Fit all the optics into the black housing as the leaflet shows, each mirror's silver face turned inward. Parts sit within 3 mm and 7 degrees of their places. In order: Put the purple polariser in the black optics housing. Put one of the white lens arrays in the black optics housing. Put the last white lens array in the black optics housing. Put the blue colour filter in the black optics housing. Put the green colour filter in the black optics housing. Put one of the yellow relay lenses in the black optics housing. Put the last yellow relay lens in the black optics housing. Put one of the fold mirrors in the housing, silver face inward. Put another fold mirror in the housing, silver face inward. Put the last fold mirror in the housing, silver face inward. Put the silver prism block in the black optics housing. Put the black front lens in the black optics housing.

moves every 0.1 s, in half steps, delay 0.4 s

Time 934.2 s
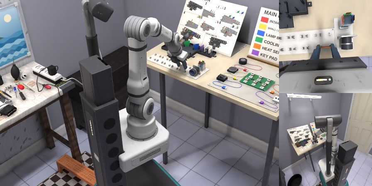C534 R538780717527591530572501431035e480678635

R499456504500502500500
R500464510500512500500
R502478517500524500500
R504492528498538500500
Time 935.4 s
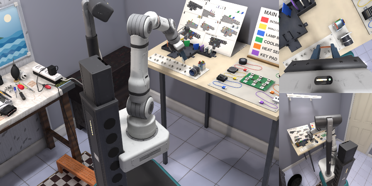C534 R541770726538592513530501405035e483679644

R509504539500560500500
R509502539500560500500
R509502541500560500500
R509504541500560500500
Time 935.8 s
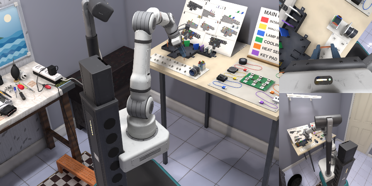C534 R543770734540592494485500401035e488683660

R509504539500562498500
R509504539500562498500
R509504539500560500500
R509506539500560500500
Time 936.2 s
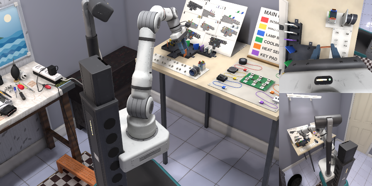C534 R545770743532592478443500418035e494690675

R507508539500558500500
R508516535500552500500
R508524528500546500500
R504522519500530500500
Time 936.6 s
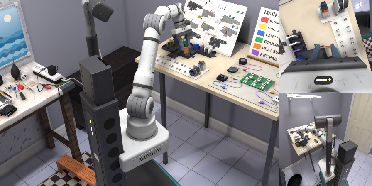C534 R548770751519592466412500452035e501701689

R501516513500514500500
R499508506500506500500
hold
hold
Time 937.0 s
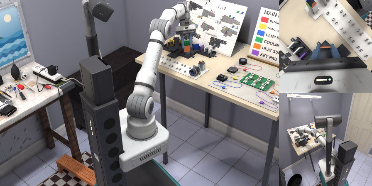C534 R550773758504592461400500491035e508712699

hold
R501504504
R501508504500500498500
R501512504
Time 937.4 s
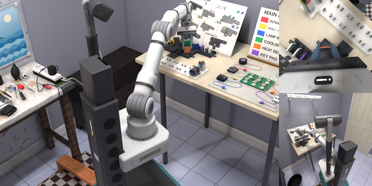C534 R550775759501592461400500498035e510715701

R500512502
R500514502
R498516501
R498514501
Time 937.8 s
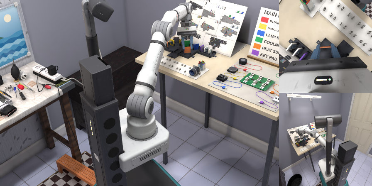C534 R550776760501592461400501498035e510715701

R500514502
R500514500
R500512500
hold
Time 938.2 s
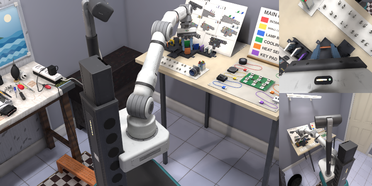C534 R550778760502592461400501498035e510716701

R500506500
hold
hold
R500502502
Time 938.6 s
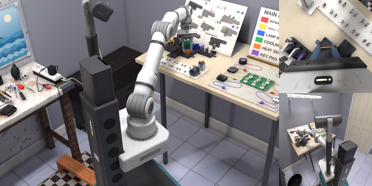C534 R550780760502592461400501498035e510716701

hold
hold
hold
R500502502500500500511
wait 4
R498496501
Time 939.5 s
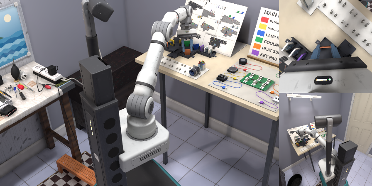C534 R550780760502592461400501498035e510716701

R498488501
R500470502
R500456500500496500500
R501462494500488500500
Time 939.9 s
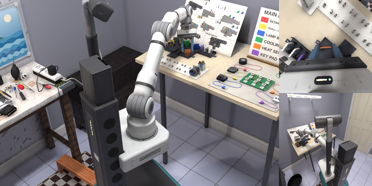C534 R550780760501592461400501498046e510716701

R503478486498478500500
R509492479498462500500
R511498472498448500500
R512500466498442500500
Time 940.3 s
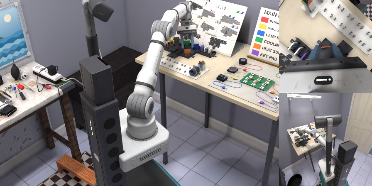C534 R550772760502592461400501495046e509715700

R512502466498440500500
R514502466498440500500
R514500464500440500500
R514500464500440500500
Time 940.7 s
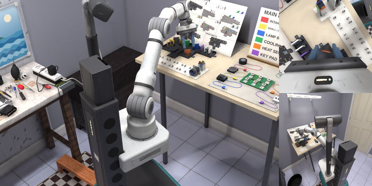C534 R552770754515592463406501465046e506708695

R512500464499438498500
R512502466499438498500
R512502464500440500500
R514502464500440500500
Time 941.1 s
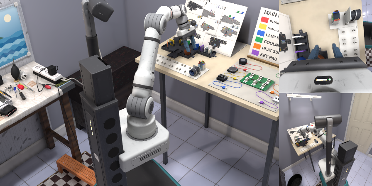C534 R556771746530591473431501427046e501697684

R514500466500440498500
R512500466500440498500
R512502464500440500500
R512502464498440500500
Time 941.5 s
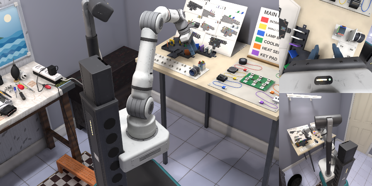C534 R558771738540591489471501404046e496688670

R512502464500440498500
R512502464500438498500
R514502464500440500500
R513504470500446500500
